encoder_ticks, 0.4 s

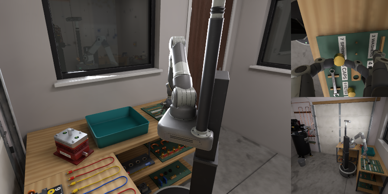R joints 66 41 -1 117 -4 26 -34, 242 -433 61, 0 0 -100, 74 -67 0, 27, tips 0 -27 158, 30 105 172, 0 24 161, -30 105 172. Torso joints 835. Base. Camera -89 884 753, 37 -86 -35, -92 -40 0
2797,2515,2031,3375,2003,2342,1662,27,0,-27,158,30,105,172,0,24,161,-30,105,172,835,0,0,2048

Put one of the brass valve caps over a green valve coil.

2672,2440,2011,3424,2018,2372,1768,13,0,-18,154,30,106,172,0,10,154,-30,108,171,835,0,0,2048
